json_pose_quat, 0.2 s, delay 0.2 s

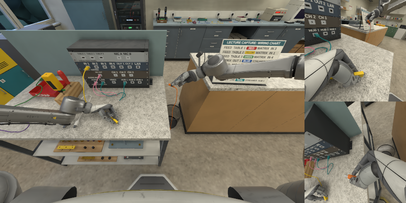R 617 -121 1027, -31 85 -43, 81 0 -59, 2, tips 16 35 135, 18 58 135, 7 48 68, -11 47 60. L 463 227 875, -40 -53 -75, -80 60 0, 1, tips 16 -36 134, 17 -60 135, 7 -47 74, -11 -43 66. Base. Head 0 48. Camera 134 1 1411, 67 0 -74, 0 -100 0
{"right": {"position": [0.617, -0.121, 1.027], "rotation": [0.518, -0.694, -0.481, -0.135], "gripper": 0.002, "thumb": [0.016, 0.035, 0.135], "index": [0.018, 0.058, 0.135], "middle": [0.007, 0.048, 0.068], "ring": [-0.011, 0.047, 0.060]}, "left": {"position": [0.463, 0.227, 0.875], "rotation": [0.319, 0.420, -0.835, 0.158], "gripper": 0.001, "thumb": [0.016, -0.036, 0.134], "index": [0.017, -0.060, 0.135], "middle": [0.007, -0.047, 0.074], "ring": [-0.011, -0.043, 0.066]}, "base": [0.000, 0.000, 0.000], "head": [0.001, 0.836]}

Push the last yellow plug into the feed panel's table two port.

{"right": {"gripper": 0.000, "thumb": [0.022, 0.051, 0.130], "index": [0.021, 0.042, 0.129]}, "left": {"position": [0.464, 0.227, 0.876], "gripper": 0.000, "thumb": [0.016, -0.044, 0.132], "index": [0.018, -0.052, 0.133], "middle": [0.007, -0.047, 0.070], "ring": [-0.011, -0.044, 0.063]}, "head": [0.001, 0.833]}
